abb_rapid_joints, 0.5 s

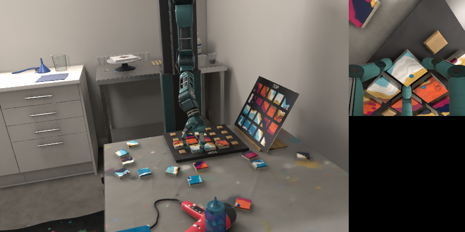R joints 13 -12 81 33 -38 128, 338 -23 37, 0 0 -100, -95 -31 0, 62, tips 0 -40 152, 35 20 152, -33 19 152. Torso joints 840. Base. Camera 1564 -318 705, -92 15 -37, 18 98 -6
MoveAbsJ [13.2,-12.1,81.2,32.7,-38.0,128.4], vmax, fine, tool0;
g_MoveTo 62.1;
Set_thumb [0.0,-39.6,152.0];
Set_index [34.5,19.9,152.1];
Set_middle [-33.4,19.3,152.4];
Set_torso [840.3];
Set_base [0.0,0.0,0.0];

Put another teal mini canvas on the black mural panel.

MoveAbsJ [13.5,-14.0,89.9,29.6,-44.4,132.2], vmax, fine, tool0;
g_MoveTo 69.9;
Set_thumb [0.0,-42.6,152.0];
Set_index [37.5,21.9,152.1];
Set_middle [-37.9,21.6,152.4];
Set_base [0.2,0.0,0.0];
